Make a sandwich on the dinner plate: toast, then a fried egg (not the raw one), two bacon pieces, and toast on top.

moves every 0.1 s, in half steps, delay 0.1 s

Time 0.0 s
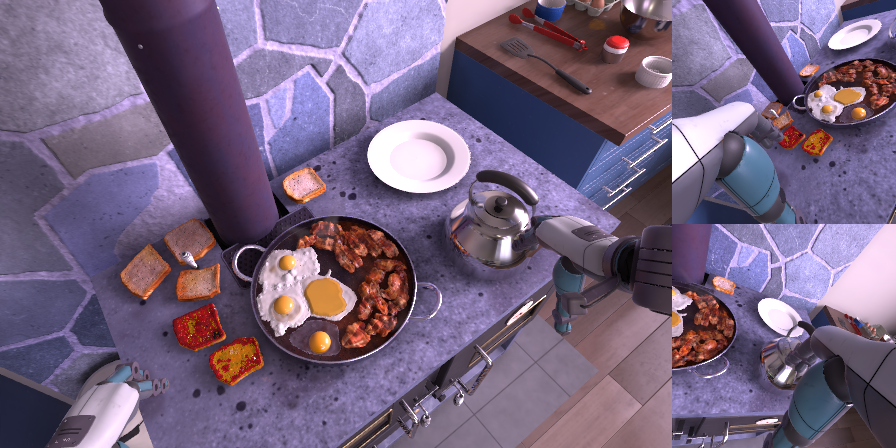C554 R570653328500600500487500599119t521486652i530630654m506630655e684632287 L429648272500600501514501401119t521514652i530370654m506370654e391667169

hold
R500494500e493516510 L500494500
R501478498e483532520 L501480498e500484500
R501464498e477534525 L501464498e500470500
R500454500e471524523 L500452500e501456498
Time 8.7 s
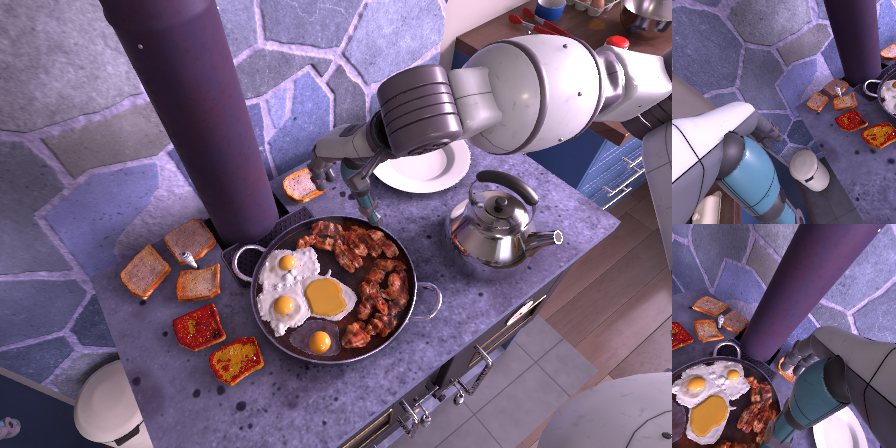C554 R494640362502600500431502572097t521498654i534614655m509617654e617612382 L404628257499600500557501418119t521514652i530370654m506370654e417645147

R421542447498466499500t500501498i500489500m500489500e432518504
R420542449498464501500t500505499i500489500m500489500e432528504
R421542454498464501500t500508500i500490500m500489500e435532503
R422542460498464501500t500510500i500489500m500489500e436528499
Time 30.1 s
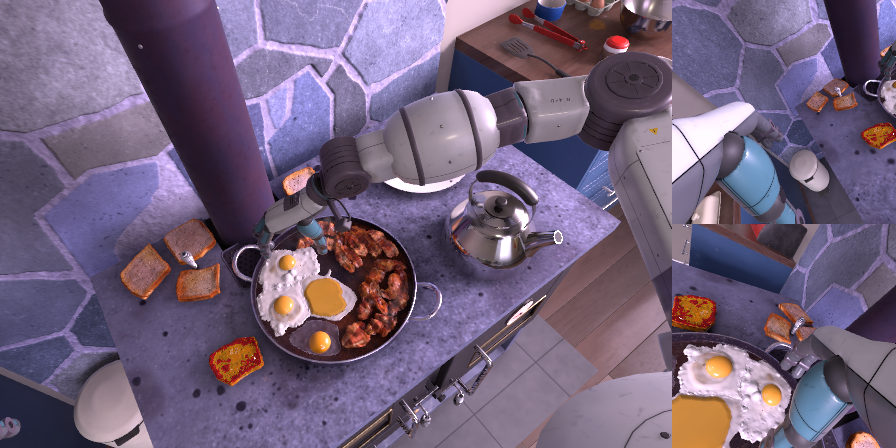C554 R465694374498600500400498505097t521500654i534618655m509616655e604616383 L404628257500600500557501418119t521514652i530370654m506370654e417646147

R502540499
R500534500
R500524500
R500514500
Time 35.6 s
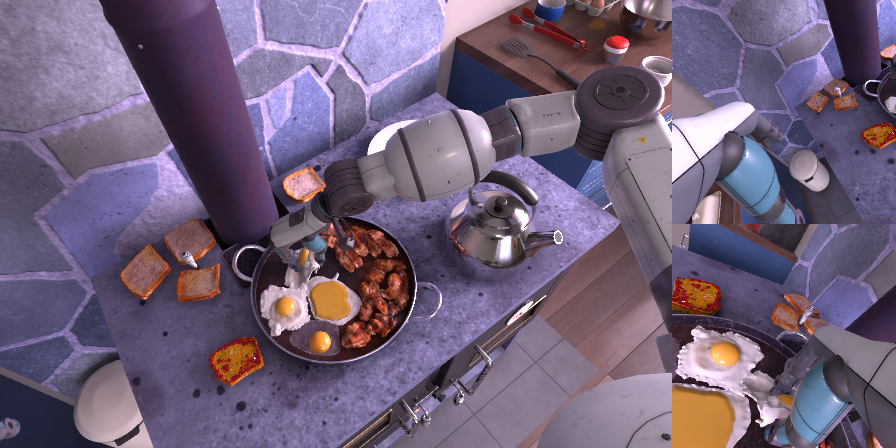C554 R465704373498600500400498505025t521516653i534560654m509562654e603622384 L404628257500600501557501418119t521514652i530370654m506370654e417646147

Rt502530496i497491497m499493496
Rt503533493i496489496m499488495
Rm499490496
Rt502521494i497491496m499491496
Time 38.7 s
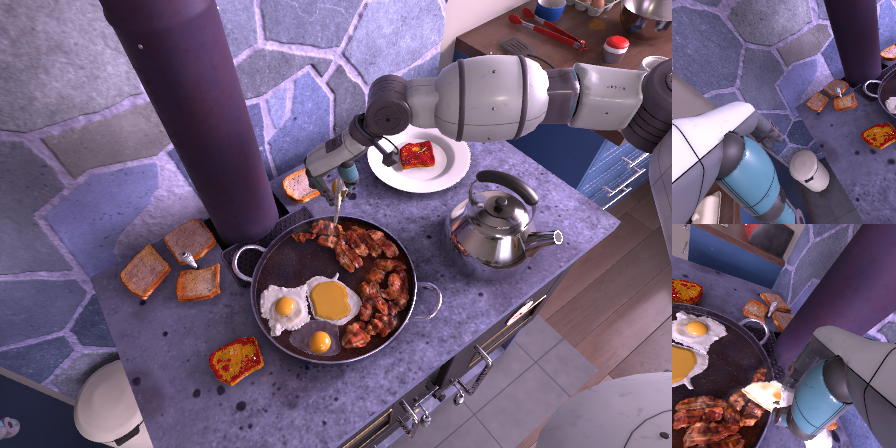C554 R488681401498600500400498502000t520538652i532556653m507556652e626619383 L404628257500600501557501418119t521514652i530370654m506370654e417646147

R564500584501498498500e534522497
R564502584501498498500e530516496
R563502581501496498500e524512496
R563502581e517514498
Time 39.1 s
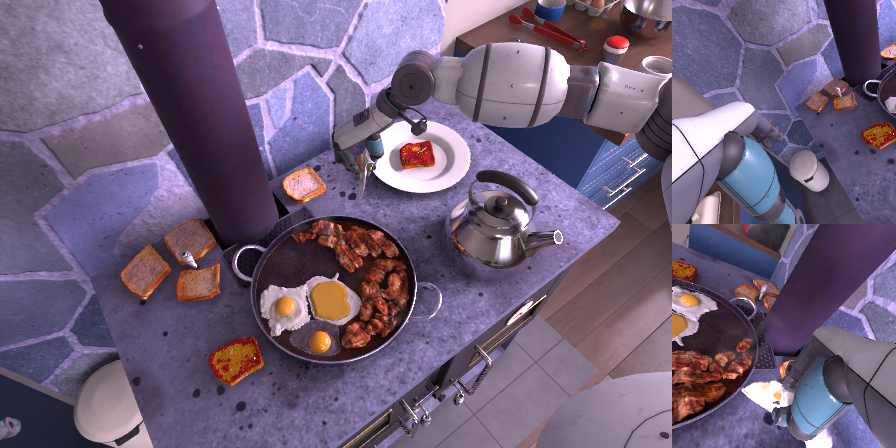C554 R502681419499600500400499500000t520538652i532556653m507556652e634624382 L404628257500600500557501418119t521514652i530370654m506370654e417646147

R562502583500498500500e515514498
R564504584500496500500e511514499
R565502582501496498500e502512501
R563504579e500512500
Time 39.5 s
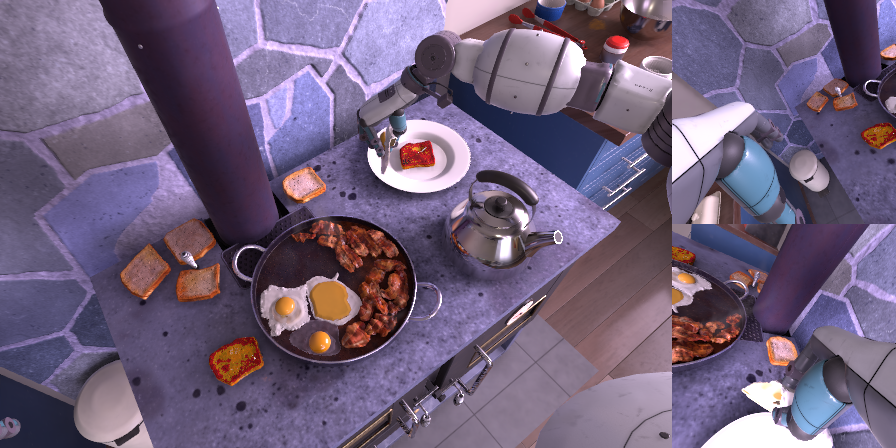C554 R516682438499600500400499497000t520538652i532556653m507556652e637628382 L404628257500600500557501418119t521514652i530370654m506370654e417646147

R556504575501498498500e491510504
R549504565e486508505
R537504547501498498500e489508503
R523496531e494500500
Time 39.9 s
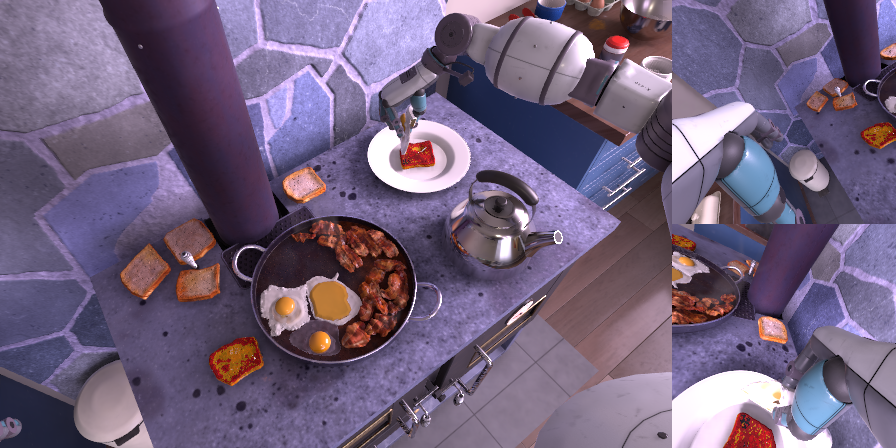C554 R529683453500600499400500495000t520538652i532556653m507556652e636631382 L404628257500600500557500418119t521514652i530370654m506370654e417646147

R513502514
R503500505502500499500
hold
hold
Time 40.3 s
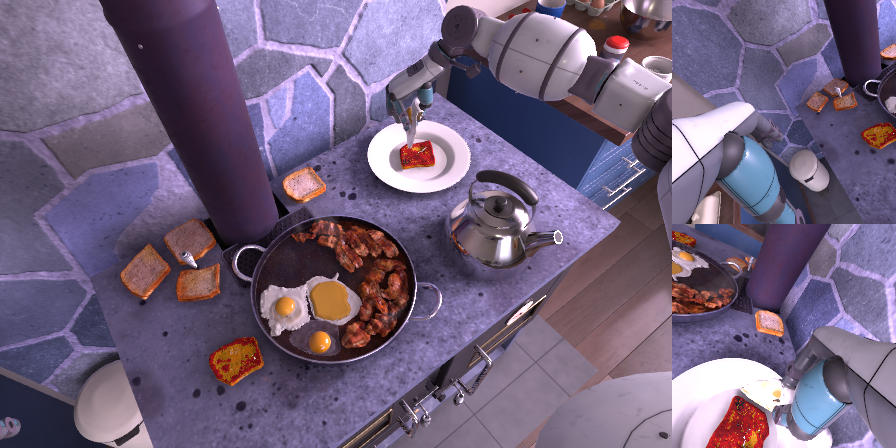C554 R532683458500600499400500494000t520538652i532556653m507556652e635631383 L404628257500600500557501418119t521514652i530370654m506370654e417646147

R501514490
R501532482
R503542480
R503542482
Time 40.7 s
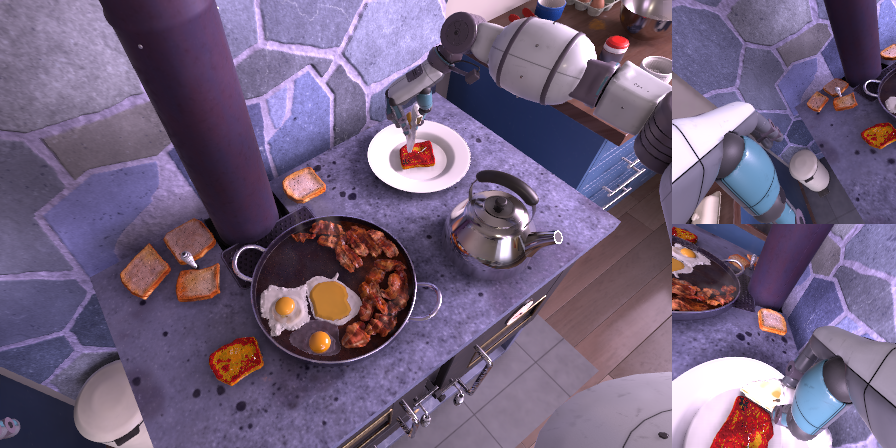C554 R532686456500600500400500494000t520538652i532556653m507556652e637632382 L404628257500600500557501418119t521514652i530370654m506370654e417646147

R504538486e513510497
R504532493e509508498
R503526497e504508499
R504524499i498493497m500493497
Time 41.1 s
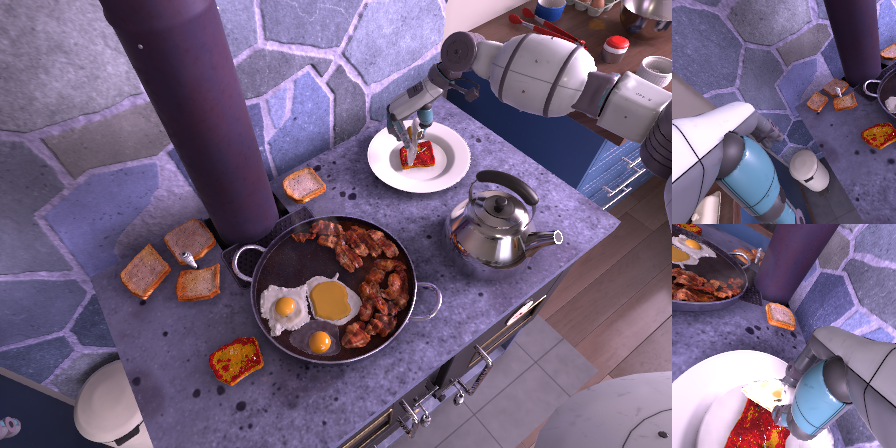C554 R533694453500600500400500494000t520538652i532556653m507556652e640635382 L404628257500600500557501418119t521514652i530370654m506370654e417646147

R502516501t502506500i502509503m502510503
Rt501478504i504544507m503542506
Rt501462502i505559503m501555503
Rt500456500i502549500m499552499
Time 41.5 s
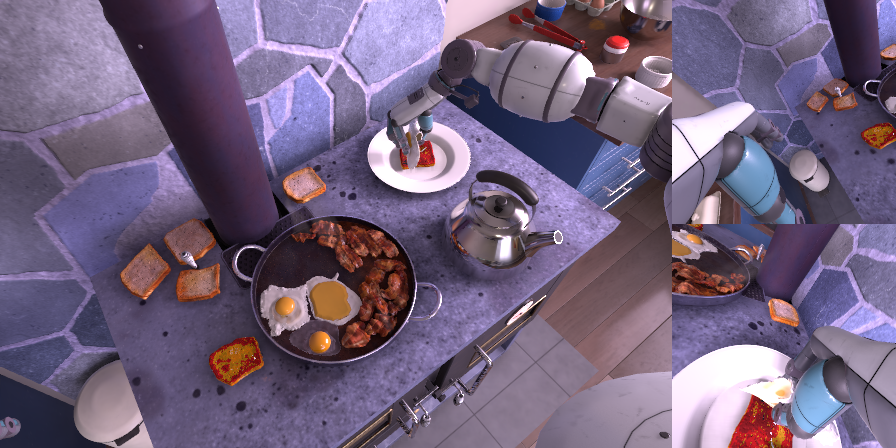C554 R533698453500600500400500494011t521537653i534568657m510569656e640636382 L404628257500600500557501418119t521514652i530370654m506370654e417646147

Ri497530495
Ri497516495m499514497
Ri498509497
R502500501t500499500i500506497
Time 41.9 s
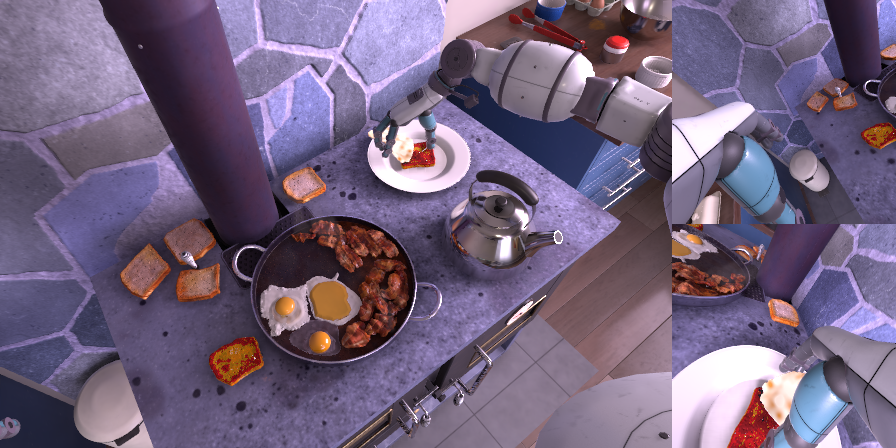C554 R533698453500600500400500494104t521495653i534617657m509621655e640636382 L404628257500600500557501418119t521514652i530370654m506370654e417646147

Ri500502499
R502500499501500498500
R504504499
R506508502501500498500
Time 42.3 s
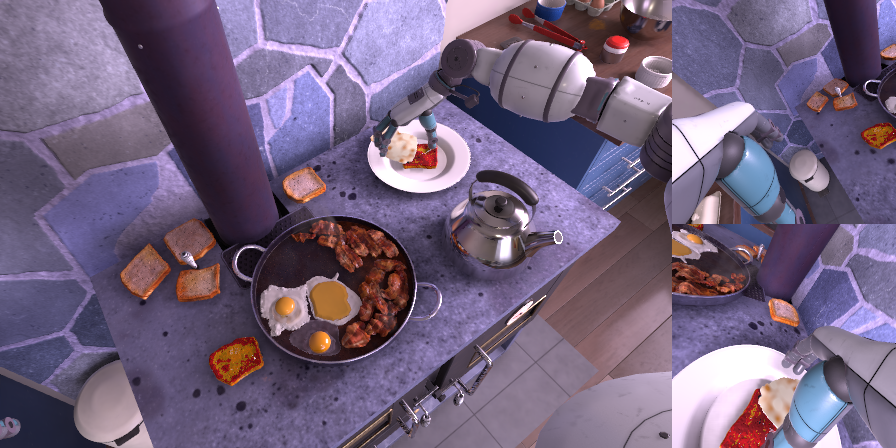C554 R534698453501600500400501494109t521493653i534622655m509623654e640636382 L404628257500600500557501418119t521514652i530370654m506370654e417646147

R508510502
R508508500501498498500
R508508500501496498500
R506508500501494498500
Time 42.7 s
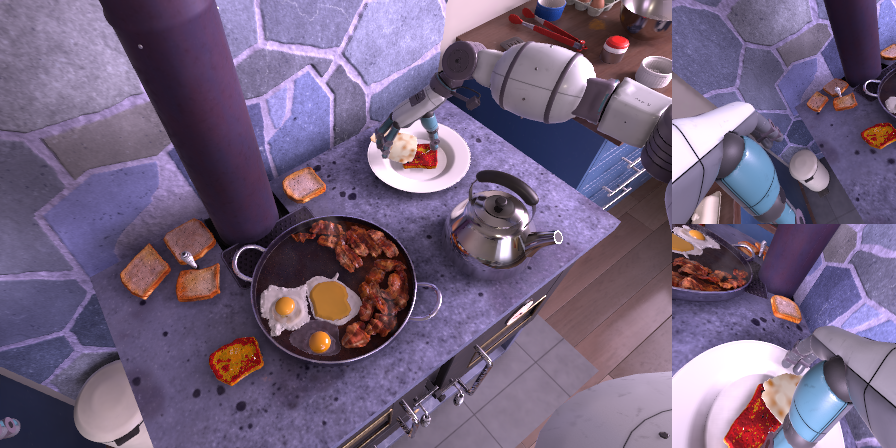C554 R535700453502600500400502494109t521494653i534622655m509623654e641637381 L404628257500600500557501418119t521514652i530370654m506370654e417646147

R506506502499496498500
R508502502499496498500
R508500502501496498500
R508500500501496498500
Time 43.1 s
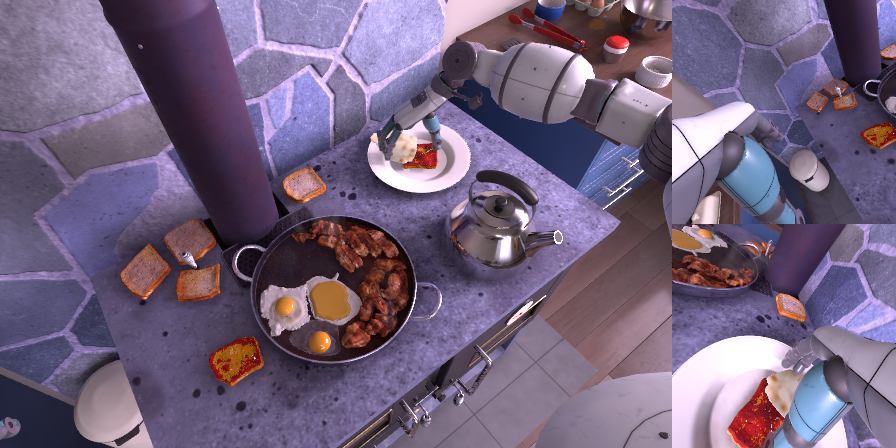C554 R537701453504600500401504490109t521494653i534622655m509623654e640637382 L404628257500600500557501418119t521514652i530370654m506370654e417646147

R506500500501496498500
R506500502501496498500
R506500502501496496500
R506498502501496498500
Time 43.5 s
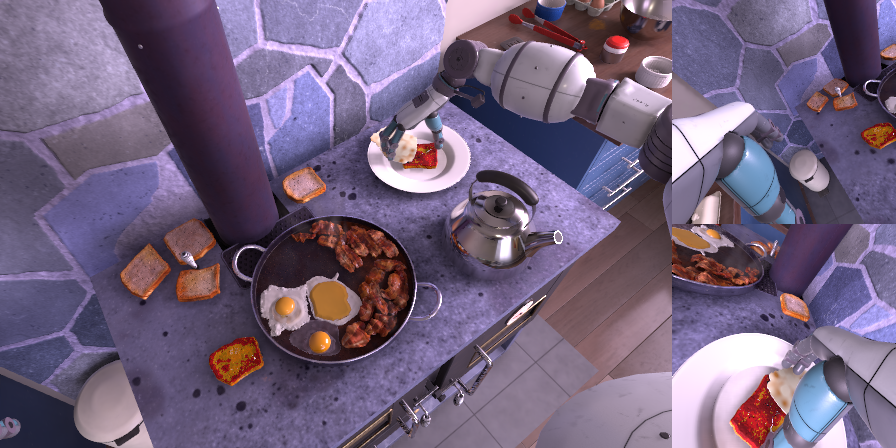C554 R539701453505600501401505487109t521494653i534622655m509623654e640637382 L404628257500600500557501418119t521514652i530370654m506370654e417646147

R506498502501496498500
R506500502500496500500
R506500502500496500500
R505500503500496500500
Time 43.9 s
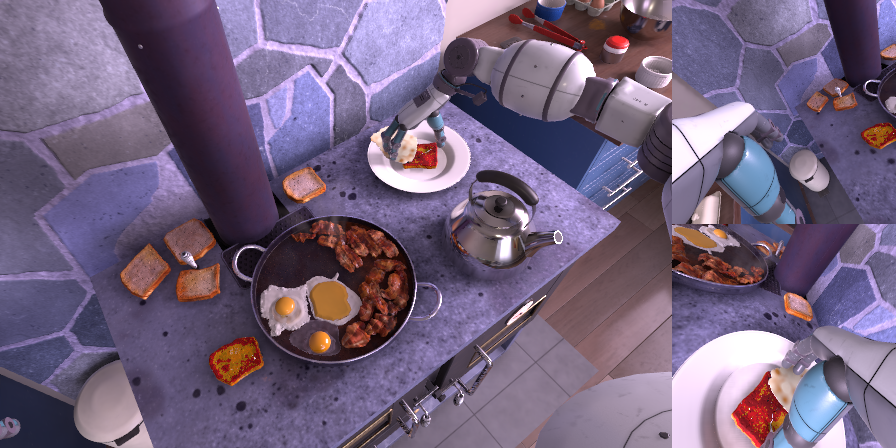C554 R540700454506600501401506484109t521494653i534622655m509623654e640637382 L404628257500600500557501418119t521514652i530370654m506370654e417646147

R505500503500496500500
R506500502498496499500
R506500502
R506500502
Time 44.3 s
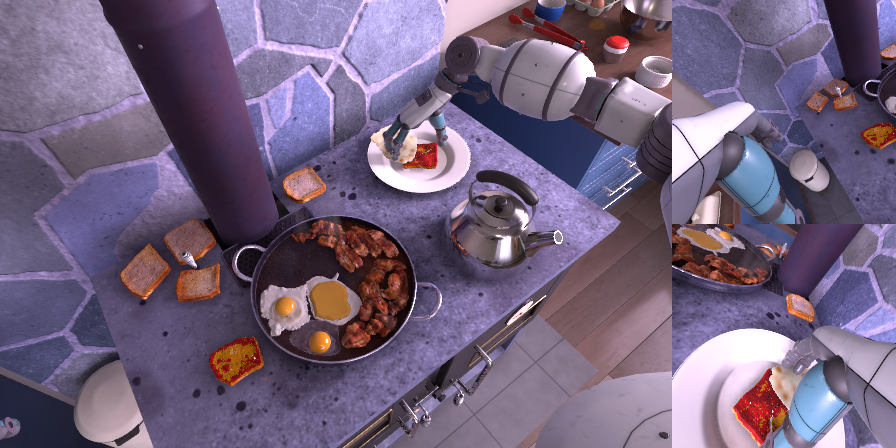C554 R541700454506600501402506481109t521494653i534622655m509623654e639638382 L404628257500600500557501418119t521514652i530370654m506370654e417646147

R506500500
R506498500
R506498502
R506500502
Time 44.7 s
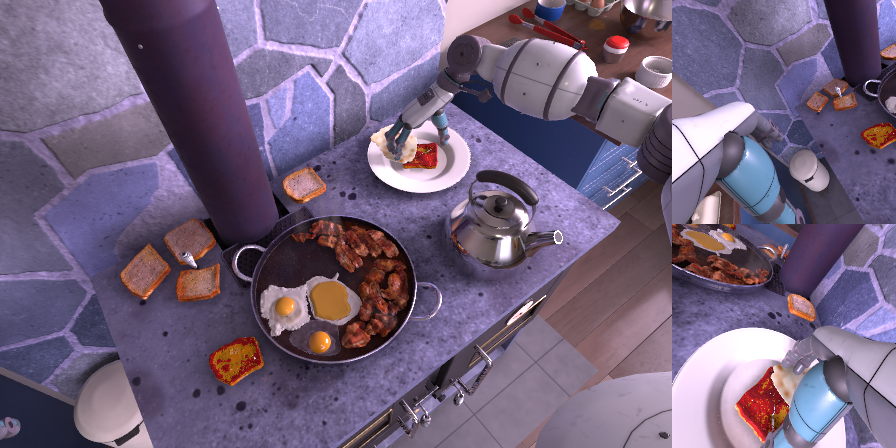C554 R542700454506600501402506481109t521494653i534622655m509623654e640638382 L404628257500600500557501418119t521514652i530370654m506370654e417646147

R506500502e505494497
R506500502e502490499
R506498502e505498497
R506500502e505498497
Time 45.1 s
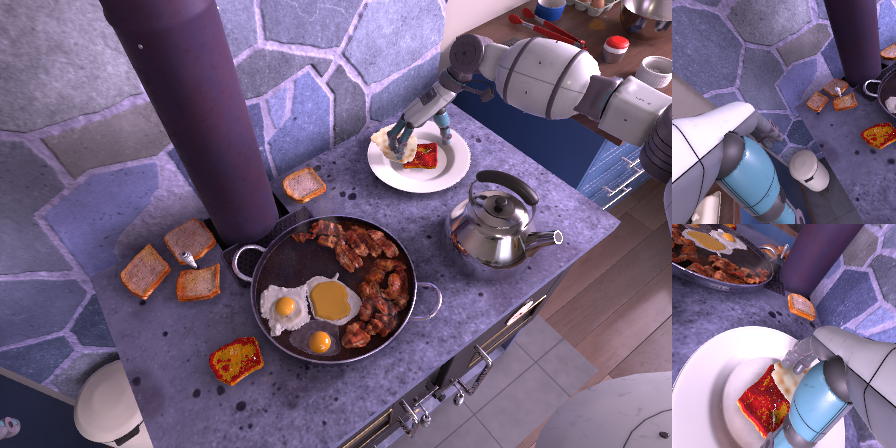C554 R544700455506600501402506481109t521494653i534622655m509623654e640637382 L404628257500600500557501418119t521514652i530370654m506370654e417646147

R506502502e505502497
R506498502e505498497
R508500502e505498497
R506498502e505498497
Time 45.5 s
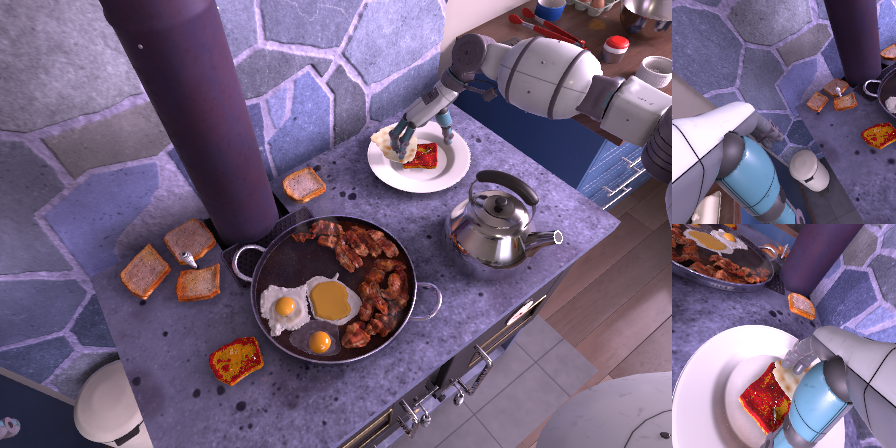C554 R545700455506600501402506481109t521494653i534622655m509623654e641637381 L404628257500600500557501418119t521514652i530370654m506370654e417646147

R506500500e504502499
R506500502
R506500502
R506498502
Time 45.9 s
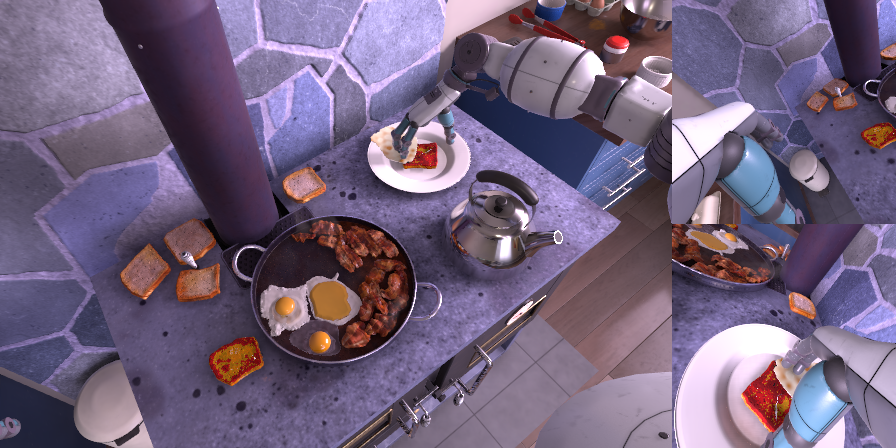C554 R546700455506600501402506481109t521494653i534622655m509623654e642637381 L404628257500600500557501418119t521514652i530370654m506370654e417646147

R508490500
R510482501
R512474501
R515472500
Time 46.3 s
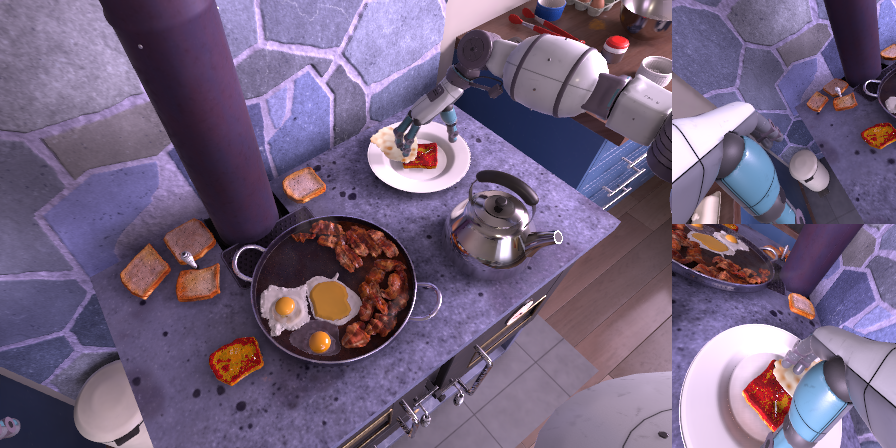C554 R548698456506600501402506481109t521494653i534622655m509623654e643636381 L404628257500600500557501418119t521514652i530370654m506370654e417646147

R516470500
R514470502
R512474501
R510480501
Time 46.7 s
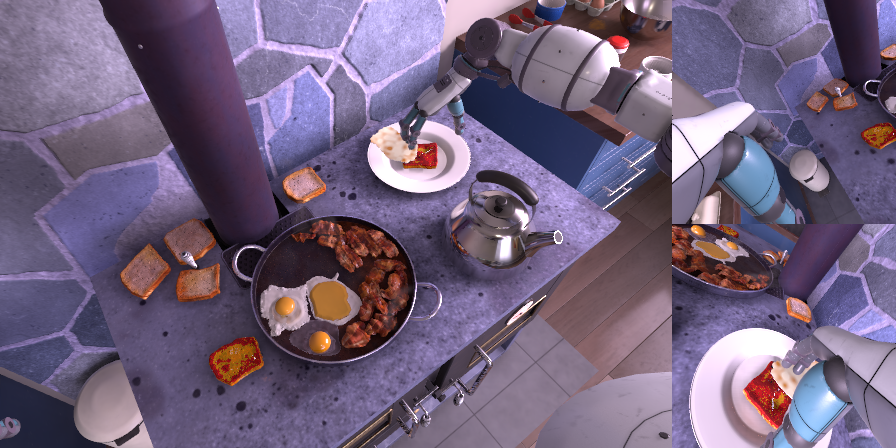C554 R551692456506600501402506481109t521494653i534622655m509623654e646634380 L404628257500600500557501418119t521514652i530370654m506370654e417646147

R506488500
hold
R500500500
hold
Rt500502500i500499500m500498500
R496498499502508501500t500505500i500495500m500494500e509490496
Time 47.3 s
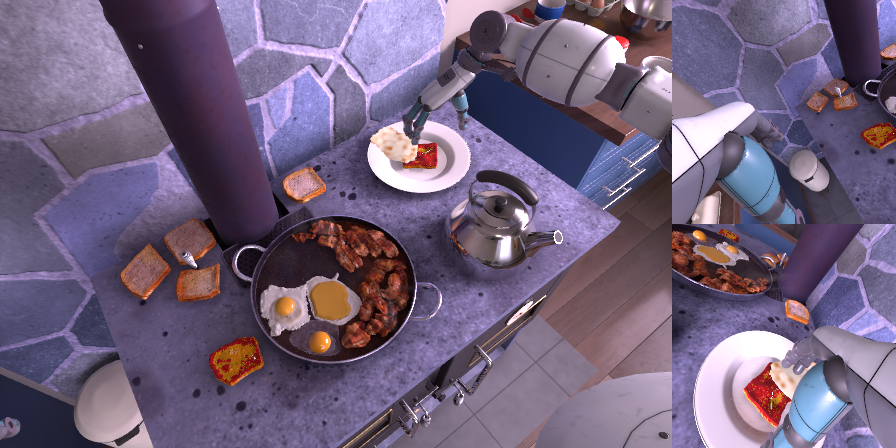C554 R553689456506600501402506481109t521494653i534622655m509623654e646634380 L404628257500600500557501418119t521514652i530370654m506370654e417646147

R494496498501516502500t500508500i500492500m500491500
R490492497501524502500t500510500i500490500m500489501
R486492498501530504500t500511500i500490500m500489501
R484488500501534504500t500511500i500489500m500489500
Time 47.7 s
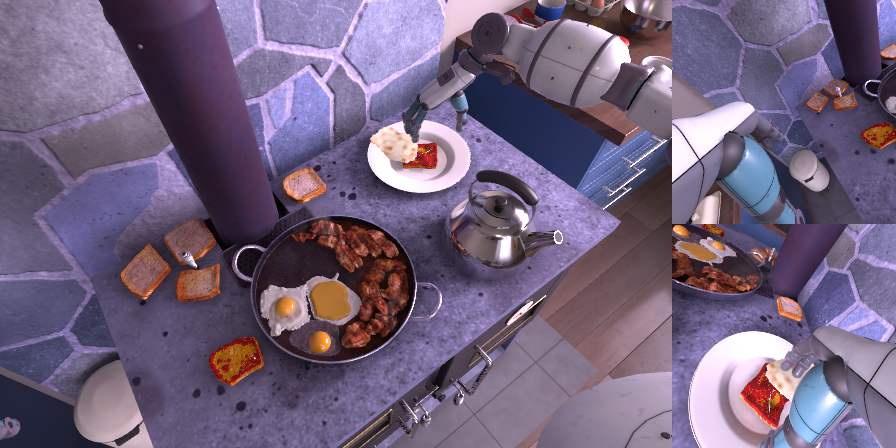C554 R552688455505600501400505492092t521502653i534614655m509614654e649632379 L404628257500600500557501418119t521514652i530370654m506370654e417646147

R486490498501536504500t500503500i500499500m500499500
R484490498501536504500t500511500i500495500m500495499e525484490
R484490498501536504500t500499500i500499500m500498500
R484488498503538505500i500501500m500499500
